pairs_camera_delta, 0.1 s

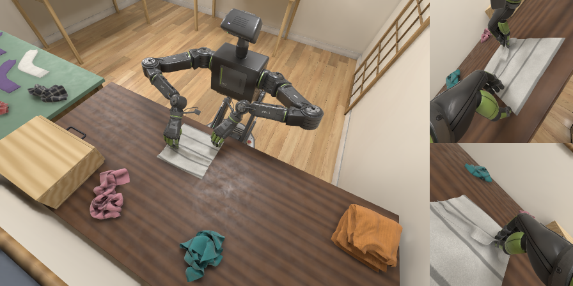R -198 13 986, -9 74 66, -17 64 -75, 0, tips 15 39 125, 22 51 126, 1 51 126, -12 47 122, -28 49 110. L 23 -21 1023, -9 58 81, 81 -43 40, 45, tips 15 -16 125, 21 -77 125, 4 -77 125, -12 -77 122, -28 -79 109. Base. Camera 886, 5 -56 -83

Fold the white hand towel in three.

R: position x=+1 y=-1 z=+0 thumb thumb_x=+7 thumb_y=+45 thumb_z=-27 index index_x=-3 index_y=-27 index_z=-14 middle middle_x=+4 middle_y=-13 middle_z=-8 ring ring_x=+0 ring_y=+1 ring_z=+0 little little_x=+0 little_y=+0 little_z=+0 | L: grip=+1 thumb thumb_x=+0 thumb_y=+0 thumb_z=+0 index index_x=+0 index_y=+0 index_z=+0 middle middle_x=+0 middle_y=-1 middle_z=+1 ring ring_x=+0 ring_y=+0 ring_z=+0 little little_x=+0 little_y=+0 little_z=+0 | base forward=+0 left=+0 turn_left=+0.0
